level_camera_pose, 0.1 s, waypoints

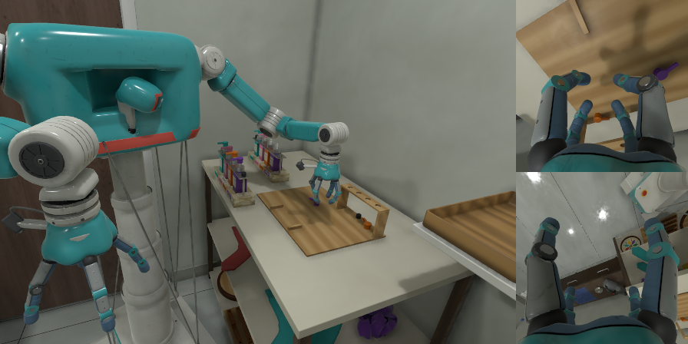R -227 327 307, 0 100 0, 75 0 66, 126, tips 0 -73 123, 72 0 123, 0 72 123, -72 0 123. L 233 430 810, 0 100 0, -69 0 72, 44, tips 0 29 123, 29 0 124, 0 -29 123, -29 0 123. Base. Camera 542, 2 40 92, 100 -4 0
R443582327500600500575500566126t500500500i500500500m500500500r500500500 L558608453500600500431500572044t500500500i500500500m500500500r500500500 B500500500

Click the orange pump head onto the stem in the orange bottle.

L560612449500600500429500571044r499500500
